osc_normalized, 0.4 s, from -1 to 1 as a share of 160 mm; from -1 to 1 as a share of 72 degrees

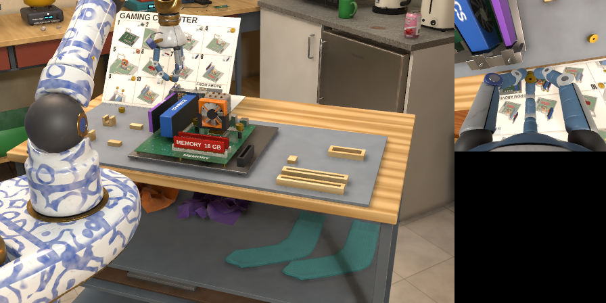R 604 261 134, 0 0 -100, 31 95 0, 14, tips 0 -15 146, 13 7 146, -13 8 146. Base. Camera -476 -910 638, 67 60 -43, 66 -75 -2

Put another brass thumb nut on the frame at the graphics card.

[0.008, -0.273, 0.135, 0.004, 0.005, 0.548, 1.00, 0.000, 0.000, 0.000, 0.000, 0.000, 0.000, 0.000, 0.000, 0.000, 0.000, 0.000, 0.000]
